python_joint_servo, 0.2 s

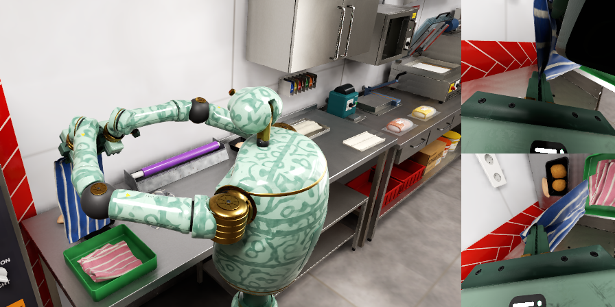R joints 104 -1 -90 65 91 -101 29, 609 25 450, 68 -11 -73, -68 30 -67, 1. L joints 97 26 -80 74 92 -80 -39, 656 119 454, 65 -20 -74, -67 31 -67, 3. Torso joints 569. Base. Camera -267 946 1105, 33 -81 -48, -92 -39 3
right.servo_j([1.807, -0.025, -1.571, 1.130, 1.593, -1.767, 0.500])
right.gripper.move(0.001)
left.servo_j([1.690, 0.449, -1.391, 1.291, 1.603, -1.398, -0.684])
left.gripper.move(0.003)
torso.move(0.569)
base.move(0.000, 0.000, 0.000)

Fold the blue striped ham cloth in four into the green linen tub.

right.servo_j([1.807, -0.025, -1.571, 1.129, 1.593, -1.767, 0.501])
right.gripper.move(0.000)
left.gripper.move(0.005)
